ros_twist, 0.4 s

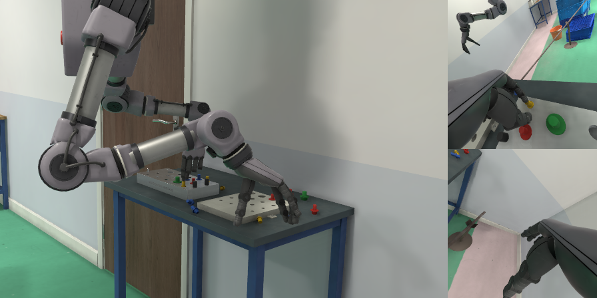R 336 -327 157, 1 -19 -98, 100 8 -1, 96, tips 15 -12 123, 26 105 124, 5 106 125, -16 106 122, -40 102 103. L 278 431 68, -9 0 -100, 26 96 -2, 11, tips 15 -27 124, 22 -63 125, 5 -44 74, -11 -40 66, -27 -38 59. Base. Camera 21 -1318 500, 21 96 -18, 98 -21 3

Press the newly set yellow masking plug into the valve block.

right_twist: {linear: {x: 0.000, y: 0.000, z: 0.000}, angular: {x: 0.00, y: 0.00, z: 0.00}}
right_gripper: {position: 0.096}
right_thumb: {thumb_x: 0.000, thumb_y: 0.000, thumb_z: 0.000}
right_index: {index_x: 0.000, index_y: 0.000, index_z: 0.000}
right_middle: {middle_x: 0.000, middle_y: 0.000, middle_z: 0.000}
right_ring: {ring_x: 0.000, ring_y: 0.000, ring_z: 0.000}
right_little: {little_x: 0.000, little_y: 0.000, little_z: 0.000}
left_twist: {linear: {x: 0.001, y: -0.008, z: 0.068}, angular: {x: -0.01, y: -0.02, z: 0.11}}
left_gripper: {position: 0.017}
left_thumb: {thumb_x: 0.000, thumb_y: 0.000, thumb_z: 0.000}
left_index: {index_x: 0.000, index_y: -0.007, index_z: 0.001}
left_middle: {middle_x: 0.000, middle_y: 0.000, middle_z: 0.000}
left_ring: {ring_x: 0.000, ring_y: 0.000, ring_z: 0.000}
left_little: {little_x: 0.000, little_y: 0.000, little_z: 0.000}
cmd_vel: {linear: {x: 0.000, y: 0.000}, angular: {z: 0.000}}
